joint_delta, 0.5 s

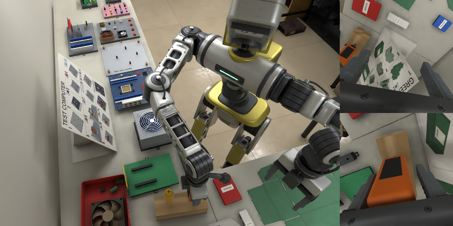R joints 93 -13 -97 58 -83 85 -69, 452 128 157, 1 0 -100, 65 76 0, 66. L joints 130 79 -99 118 107 -104 27, 349 334 332, 16 -5 -99, 26 97 0, 88. Torso joints 419. Base. Camera 728 270 996, -45 -40 -80, -66 75 -1

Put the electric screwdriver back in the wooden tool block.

R546499533491526545494500 B500500500
